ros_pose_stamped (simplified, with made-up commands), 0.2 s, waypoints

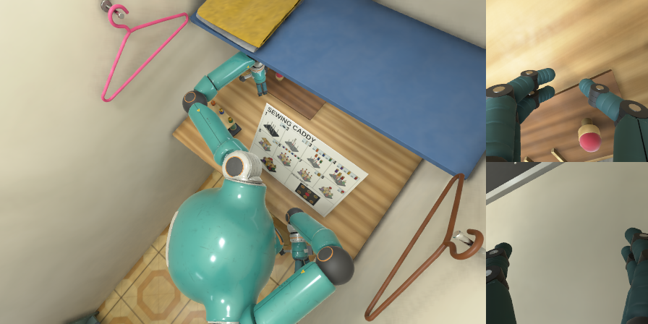R 266 -113 109, 17 -99 -1, 35 7 -93, 126, tips 0 -75 146, 12 74 147, -12 74 147. L 41 696 67, 1 -1 -100, -41 91 -2, 28, tips 0 23 146, 12 -22 147, -12 -22 146. Base. Camera 162 35 1073, -15 28 -95, 99 10 -13
right_pose: {position: {x: 0.2664, y: -0.1130, z: 0.1090}, orientation: {x: 0.070, y: 0.708, z: -0.678, w: 0.186}}
right_gripper: {position: 0.1261}
right_thumb: {thumb_x: 0.0000, thumb_y: -0.0749, thumb_z: 0.1456}
right_index: {index_x: 0.0115, index_y: 0.0736, index_z: 0.1467}
right_middle: {middle_x: -0.0115, middle_y: 0.0736, middle_z: 0.1467}
left_pose: {position: {x: 0.0415, y: 0.6958, z: 0.0670}, orientation: {x: -0.208, y: 0.978, z: -0.007, w: 0.005}}
left_gripper: {position: 0.0277}
left_thumb: {thumb_x: 0.0000, thumb_y: 0.0230, thumb_z: 0.1458}
left_index: {index_x: 0.0115, index_y: -0.0216, index_z: 0.1468}
left_middle: {middle_x: -0.0115, middle_y: -0.0220, middle_z: 0.1465}
base: {forward: 0.0000, left: 0.0000, turn_left: 0.000}

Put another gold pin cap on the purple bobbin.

right_pose: {position: {x: 0.2665, y: -0.1130, z: 0.1090}, orientation: {x: 0.071, y: 0.709, z: -0.676, w: 0.188}}
left_pose: {position: {x: 0.0650, y: 0.7177, z: 0.0620}, orientation: {x: -0.212, y: 0.977, z: -0.001, w: 0.007}}
left_gripper: {position: 0.0280}
left_thumb: {thumb_x: 0.0000, thumb_y: 0.0229, thumb_z: 0.1458}
left_index: {index_x: 0.0115, index_y: -0.0217, index_z: 0.1468}
left_middle: {middle_x: -0.0115, middle_y: -0.0216, middle_z: 0.1464}
base: {forward: -0.0002, left: 0.0003, turn_left: 0.000}
